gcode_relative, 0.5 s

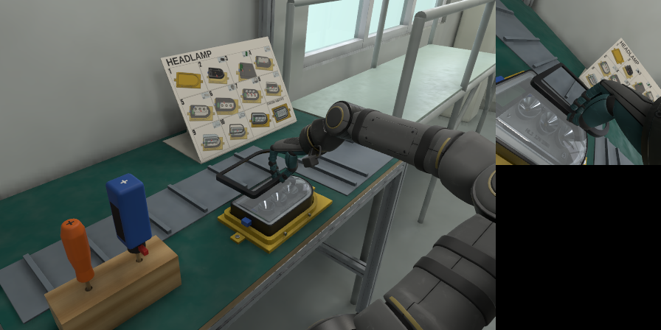R 411 -331 78, 17 2 -99, 99 -1 17, 6, tips 13 29 104, 18 46 106, 4 47 105. Base. Camera -2 215 507, 59 -63 -51, -73 -68 1

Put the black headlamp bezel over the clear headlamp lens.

G91 G1 X-46.0 Y19.3 Z-0.6 A0.0 B0.0 C0.0 S0.0
